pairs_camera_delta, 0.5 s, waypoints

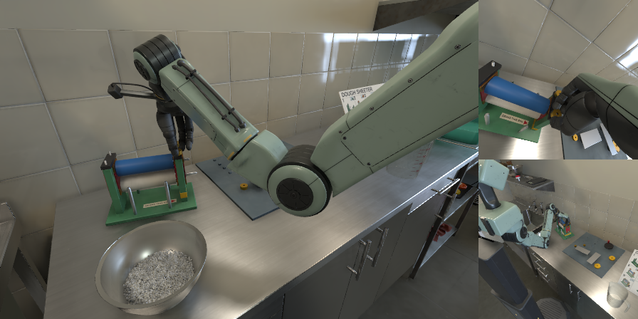R -178 -33 644, 1 90 44, -8 -44 90, 16, tips 18 37 148, 27 73 150, 5 73 149, -16 68 145. Base. Camera 448, -2 -89 -45

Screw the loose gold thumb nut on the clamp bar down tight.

position x=-1 y=+0 z=+1 rotation rx=+0.9 ry=+20.9 rz=+9.8 grip=-16 thumb thumb_x=+8 thumb_y=+19 thumb_z=-6 index index_x=+0 index_y=-12 index_z=-4 middle middle_x=+1 middle_y=-6 middle_z=-2 ring ring_x=+0 ring_y=+0 ring_z=+0 | base forward=+0 left=+0 turn_left=+0.0
